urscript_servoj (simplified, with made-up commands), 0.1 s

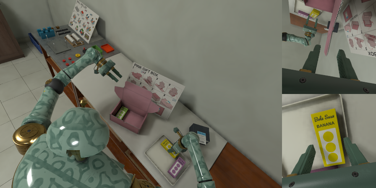R joints 54 68 -47 107 112 -99 -5, 473 -356 54, 7 20 -98, 92 -39 -1, 60. L joints 90 34 -56 59 158 -101 145, 630 146 284, -4 -90 -44, 100 -3 -2, 36. Torso joints 246. Base. Camera 9 -158 981, 63 13 -76, 39 -90 17
right: servoj([0.9355, 1.1942, -0.8142, 1.8658, 1.9512, -1.7310, -0.0874])
right: rq_move(116)
left: servoj([1.5690, 0.5870, -0.9770, 1.0239, 2.7514, -1.7650, 2.5355])
left: rq_move(172)
set_torso([0.246])
set_base([0.000, 0.000, 0.0000])

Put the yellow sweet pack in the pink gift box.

right: servoj([0.9027, 1.1634, -0.8227, 1.8429, 1.8951, -1.6912, -0.1127])
